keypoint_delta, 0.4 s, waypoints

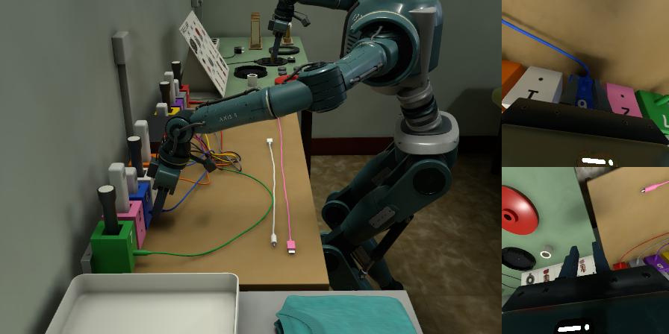R 79 458 1907, -22 98 3, -11 0 -99, 26. L -223 600 1043, -34 94 1, 0 1 -100, 26. Base. Camera 638, -1 43 90, 100 2 0

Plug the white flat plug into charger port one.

R500500500 L526451518498501504502501503
